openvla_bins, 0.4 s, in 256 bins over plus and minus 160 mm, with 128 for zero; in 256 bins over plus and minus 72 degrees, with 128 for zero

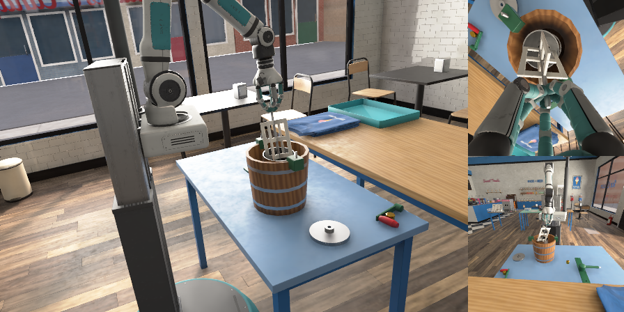R 137 -176 1262, 16 93 33, -29 -27 92, 3, tips 0 -8 141, 8 -3 144, 7 8 144, -8 7 145, -8 -3 145. Base. Camera 1412, -10 -92 -37

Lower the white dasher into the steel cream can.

134 146 120 139 126 130 48 128 128 128 128 128 129 128 128 128 128 128 127 128 127 129 128 128 128
